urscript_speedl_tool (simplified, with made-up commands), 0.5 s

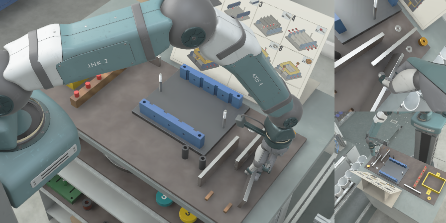R 222 1050 718, -32 80 -51, 42 60 68, 0, tips 46 55 112, 20 40 113, 6 40 64. Base. Camera 1079, 0 74 67, 100 0 0

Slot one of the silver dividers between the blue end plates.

speedl(in_tool([0.000, -0.057, -0.075, 0.00, 0.00, 0.00]), a=5)
rq_move(255)
set_thumb([-0.002, 0.004, -0.001])
set_index([0.000, 0.000, 0.000])
set_middle([0.000, 0.000, 0.000])
set_base([0.000, 0.000, 0.000])
